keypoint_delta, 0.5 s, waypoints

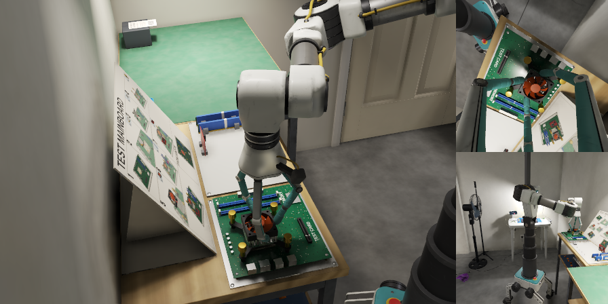R 36 625 592, 1 100 0, -98 1 -21, 52, tips 0 -25 196, 35 6 197, -36 6 197. Camera 681, -3 60 80, 100 6 0

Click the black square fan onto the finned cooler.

R498499500524500505476499495t500481503i505515502m497515502
